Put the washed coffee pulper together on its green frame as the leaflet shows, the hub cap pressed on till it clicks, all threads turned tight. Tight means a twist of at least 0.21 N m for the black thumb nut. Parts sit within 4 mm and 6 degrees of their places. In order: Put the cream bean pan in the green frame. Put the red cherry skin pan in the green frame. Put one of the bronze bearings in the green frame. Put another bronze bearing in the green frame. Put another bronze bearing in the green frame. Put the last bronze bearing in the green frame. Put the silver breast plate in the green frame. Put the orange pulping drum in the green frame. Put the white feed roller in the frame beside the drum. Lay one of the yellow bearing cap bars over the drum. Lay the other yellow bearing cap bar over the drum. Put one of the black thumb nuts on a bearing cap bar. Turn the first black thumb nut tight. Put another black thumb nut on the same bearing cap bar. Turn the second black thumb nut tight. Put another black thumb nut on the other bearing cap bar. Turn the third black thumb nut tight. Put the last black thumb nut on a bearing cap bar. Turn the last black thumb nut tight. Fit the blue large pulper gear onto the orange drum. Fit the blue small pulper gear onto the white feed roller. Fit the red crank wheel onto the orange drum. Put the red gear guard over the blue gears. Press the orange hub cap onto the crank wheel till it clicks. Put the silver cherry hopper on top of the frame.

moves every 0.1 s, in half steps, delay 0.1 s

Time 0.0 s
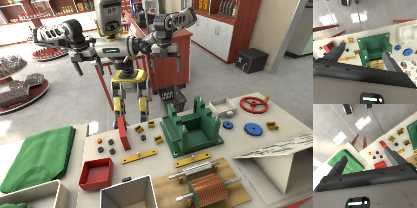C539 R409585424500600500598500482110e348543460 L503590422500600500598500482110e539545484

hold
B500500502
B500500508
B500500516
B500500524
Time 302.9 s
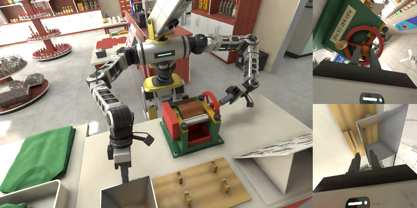C539 R460625310491593464522467408028e429580392 L564627395412510453509408462025e630590483

L492500498
L489498498500502500500
L489498498
L489500498
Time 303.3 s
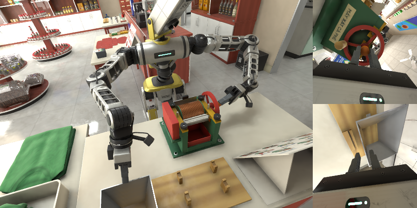C539 R460625310491593464522467408028e429580392 L562627395412510454509408462025e630590482

L489500498
L489500498
L489500498
L489500498
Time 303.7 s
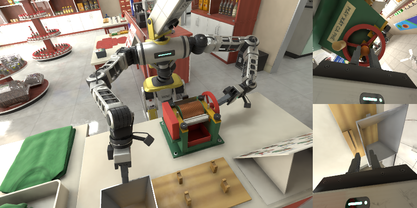C539 R460625310491593464522467408028e429580392 L560627394412510454509408462025e630591481

L491500497
L489500498
L489500498
L484500498
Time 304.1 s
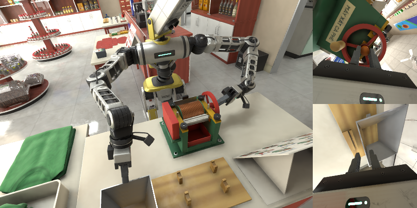C539 R460625310491593464522467408028e429580392 L558627393412510453509408462025e630591480

L483500497
L486500497
L492500498
R497502499 L496500501
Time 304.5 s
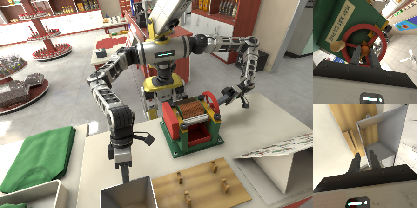C539 R460625310491593464522467408028e430580392 L558627393412510453509408462025e630591480

L501500502
L504500502
hold
hold
L504500502500500500513
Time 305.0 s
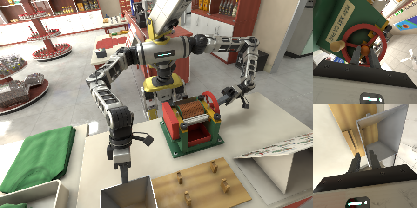C539 R459625310491593464522467408028e429580392 L558627393412510454509408462025e630591480

hold
hold
hold
R499504498 L504500499
